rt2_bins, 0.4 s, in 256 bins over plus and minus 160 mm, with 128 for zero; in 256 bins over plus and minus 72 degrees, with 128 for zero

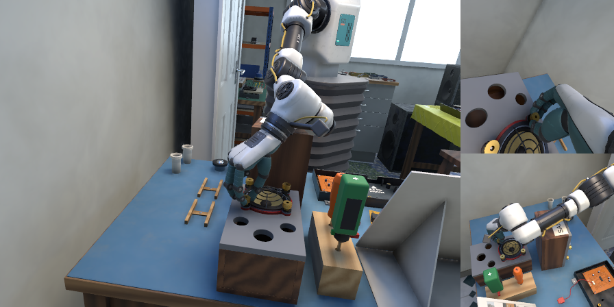R 431 -689 137, 0 0 -100, -14 -99 0, 8, tips 15 36 123, 24 59 125, 6 59 125, -10 41 57, -21 40 52. Base. Camera 879 -1057 456, -76 54 -36, 55 83 7

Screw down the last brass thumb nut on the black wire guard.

0 128 128 128 128 128 137 231 126 116 131 129 134 129 128 134 130 128 128 129 128 128 129 128 128 128
